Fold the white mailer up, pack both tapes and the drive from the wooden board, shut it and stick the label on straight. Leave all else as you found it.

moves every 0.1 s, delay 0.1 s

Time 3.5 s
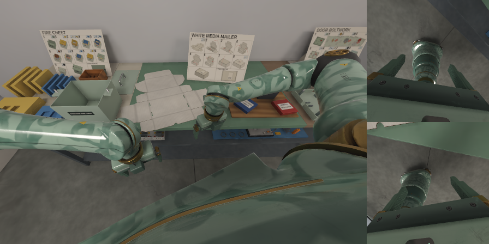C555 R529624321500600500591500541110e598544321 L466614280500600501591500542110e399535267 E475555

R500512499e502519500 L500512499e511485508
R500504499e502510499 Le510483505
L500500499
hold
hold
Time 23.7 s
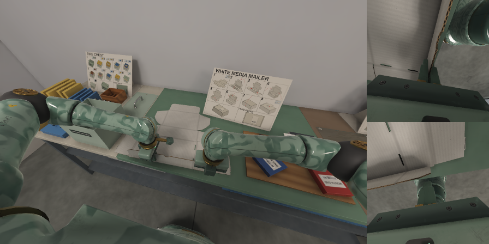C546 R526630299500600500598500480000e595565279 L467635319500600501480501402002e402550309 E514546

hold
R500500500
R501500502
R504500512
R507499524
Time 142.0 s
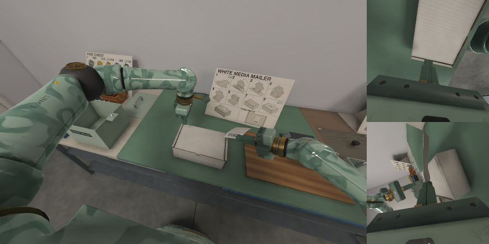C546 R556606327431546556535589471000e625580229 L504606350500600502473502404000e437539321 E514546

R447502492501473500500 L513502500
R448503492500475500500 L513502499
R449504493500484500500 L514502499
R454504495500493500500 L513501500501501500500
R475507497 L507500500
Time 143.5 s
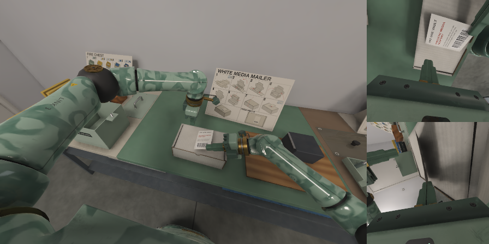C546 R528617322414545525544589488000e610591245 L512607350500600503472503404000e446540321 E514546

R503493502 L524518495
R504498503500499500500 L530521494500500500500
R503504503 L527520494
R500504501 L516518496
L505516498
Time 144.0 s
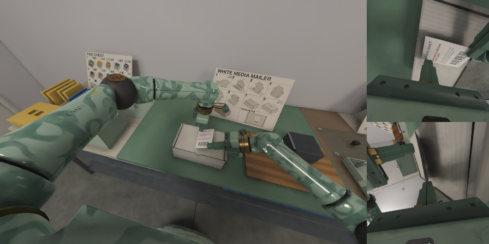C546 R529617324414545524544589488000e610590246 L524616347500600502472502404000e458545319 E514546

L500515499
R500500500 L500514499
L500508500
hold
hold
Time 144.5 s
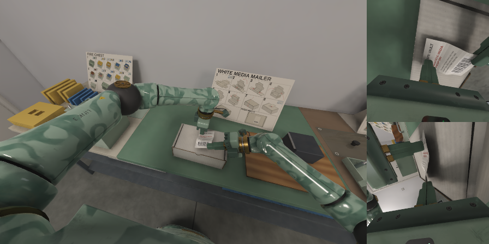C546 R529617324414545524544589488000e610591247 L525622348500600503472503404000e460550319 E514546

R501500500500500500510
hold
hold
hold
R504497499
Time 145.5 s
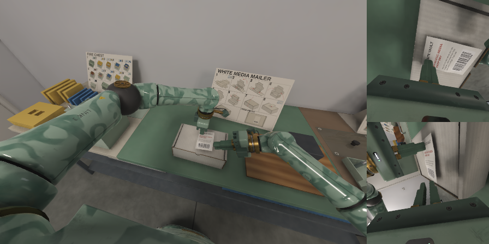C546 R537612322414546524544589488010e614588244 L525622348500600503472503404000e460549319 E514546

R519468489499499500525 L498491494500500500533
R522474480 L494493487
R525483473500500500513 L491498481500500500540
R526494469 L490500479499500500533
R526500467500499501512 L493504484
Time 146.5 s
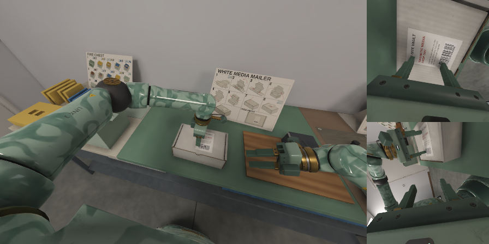C546 R558599300414545524544589488060e632571219 L521622339501600503472504404066e453548320 E514546

L506491498
L518493494500500500500
L519502493
L510511497
L502511500e505504499
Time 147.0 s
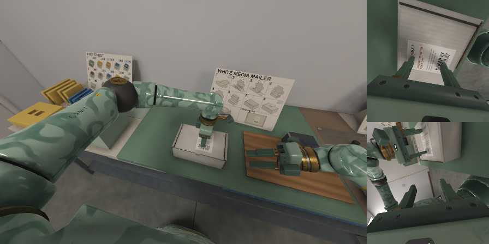C546 R558599300414545524544589488060e631571219 L527621337500600503472503404065e458547319 E514546

L499505500
L499501499
L499494499
L505491498
L516494494
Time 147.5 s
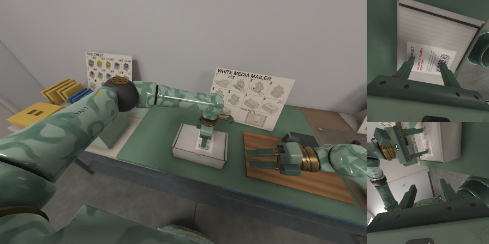C546 R558599299414545524544589488060e632571219 L527620337501600503472503404065e459547319 E514546

L519502493
L510510497
L502511500
hold
L499502500
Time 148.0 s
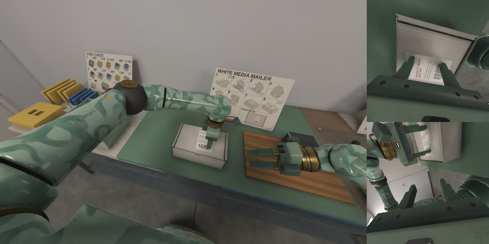C546 R558599300414545524544589488060e632571219 L533622336501600503472504404066e465548318 E514546

L499494500
L497491500499500500467
L495493501
L493498501500500500460
L493500501500500500467
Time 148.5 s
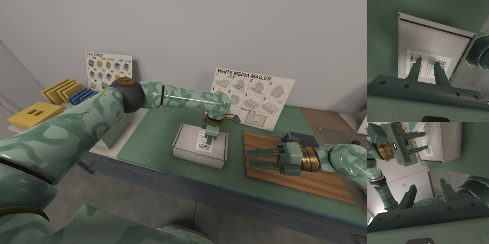C546 R558599300414545524544589488060e632571219 L532619336501600503472503404018e464547318 E514546

L495504501
L497510500
L499511500
hold
L500501500
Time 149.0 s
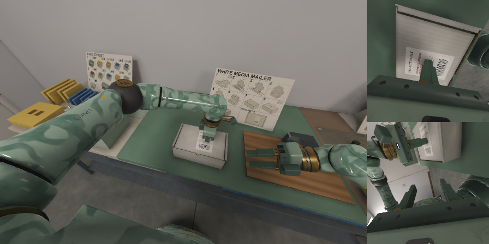C546 R558599300414545524544589488060e632571219 L530622336501600503472503404000e462548319 E514546

L500494500
L494491502
L482493504
L480502505
L489510503
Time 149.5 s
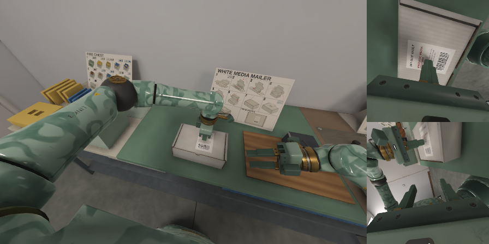C546 R558599300414545524544589488060e632571219 L525619337501600503472503404000e458547320 E514546

L498511500
L501506499
hold
hold
hold
hold
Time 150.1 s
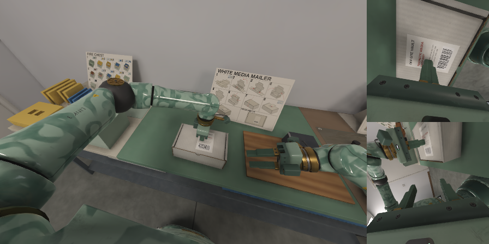C546 R559599300414545524544589488060e632571219 L524622338501600503472503404000e456548320 E514546

hold
R501500501
hold
R501500500
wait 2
L500484499
L498464499500500500510e496474503
L488455499500500500508
L476459498500500500530
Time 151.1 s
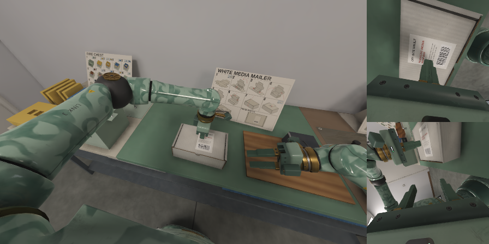C546 R559599299414545524543589488060e632571218 L523614338501600503472503404010e454543320 E514546

L463472498
L455485497499500501540
L451493496499500501520
L450495496
L449496495
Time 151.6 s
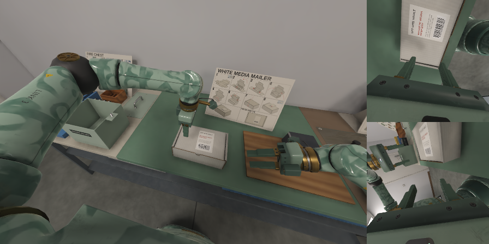C546 R559599299414545524543589488060e632571219 L504601336501600503472504404060e434533320 E514546

L449496496
L450496496
R500500500 L454496496
L471497497
L489499499
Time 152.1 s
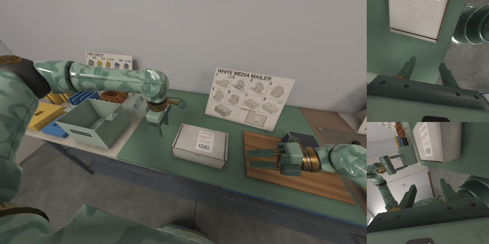C546 R559599300414545524544589488060e632571219 L478600334501600503472504404060e408533313 E514546

hold
hold
hold
hold
hold
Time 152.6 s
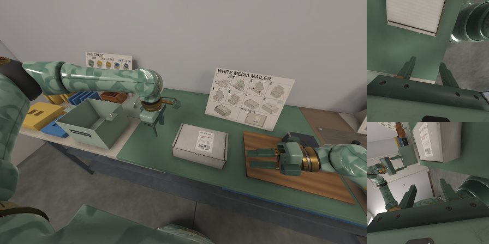C546 R559599300414545524544589488060e632571219 L475599334500600503472503404060e406533312 E514546

hold
hold
hold
hold
hold
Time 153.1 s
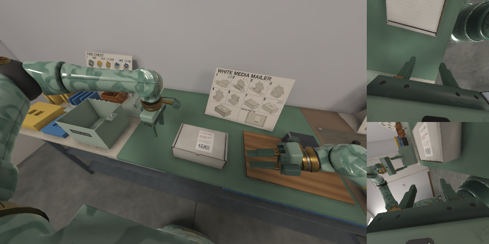C546 R559599300414545524544589488060e632571219 L475599334500600503472503404060e406533312 E514546

hold
hold
hold
hold
hold
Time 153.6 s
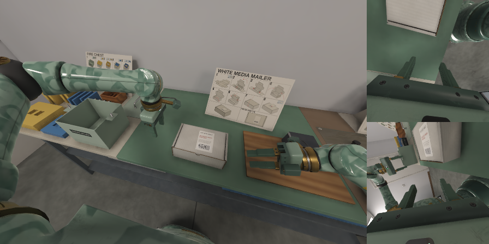C546 R559599300414545524544589488060e632571219 L475599334500600503472503404060e406533312 E514546

done
